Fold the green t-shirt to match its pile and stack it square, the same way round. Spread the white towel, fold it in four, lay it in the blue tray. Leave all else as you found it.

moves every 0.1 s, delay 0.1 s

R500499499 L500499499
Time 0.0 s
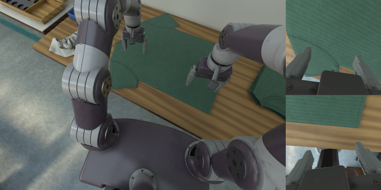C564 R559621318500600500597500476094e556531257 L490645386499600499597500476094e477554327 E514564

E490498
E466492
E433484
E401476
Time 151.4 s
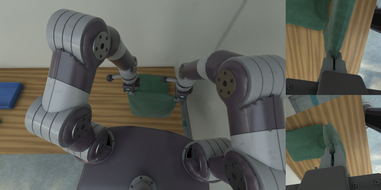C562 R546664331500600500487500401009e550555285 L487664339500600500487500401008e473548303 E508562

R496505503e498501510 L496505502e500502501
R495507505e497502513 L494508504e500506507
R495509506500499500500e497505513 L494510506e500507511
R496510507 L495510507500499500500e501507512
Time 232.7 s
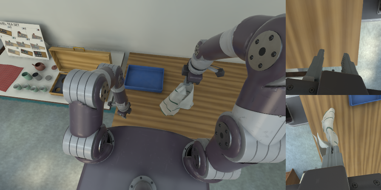C562 R554642340500599511514490598003e553537284 L472736334500600500461500408040e471610326 E508562

hold
hold
hold
hold
hold
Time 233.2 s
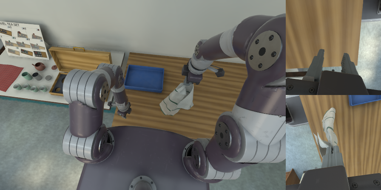C562 R554642340500599511514490598003e553537284 L472736334500600500461500408040e471610326 E508562

hold
hold
hold
hold
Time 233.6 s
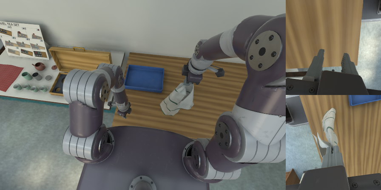C562 R554642340500599511514490598003e553537284 L472736334500600500461500408040e471610326 E508562

hold
hold
hold
hold
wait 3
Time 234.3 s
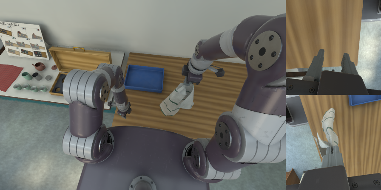C562 R554642340500599511514490598003e553537284 L472736334500600500461500408040e471610326 E508562

hold
hold
hold
hold
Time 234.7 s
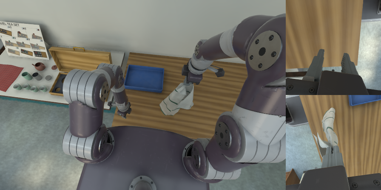C562 R554642340500599511514490598003e553537284 L472736334500600500461500408040e471610326 E508562

hold
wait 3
Re499500500 L500498500500499497500e498498519
L503497499500498493500
L508495497499497490500
